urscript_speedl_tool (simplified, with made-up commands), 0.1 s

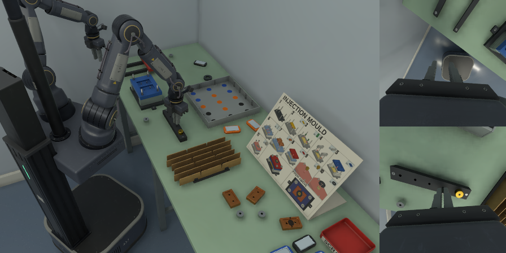R -64 998 1139, 0 100 0, 73 0 -68, 5. L -507 902 1555, 0 100 -1, 80 -1 -60, 30. Base. Camera 1058, 0 67 74, 100 0 0

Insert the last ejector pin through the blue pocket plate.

right: speedl(in_tool([-0.001, -0.001, -0.086, 0.00, 0.00, 0.00]), a=5)
right: rq_move(255)
left: speedl(in_tool([0.000, 0.000, 0.000, 0.00, 0.00, 0.00]), a=5)
left: rq_move(185)
set_base([0.000, 0.000, 0.00])
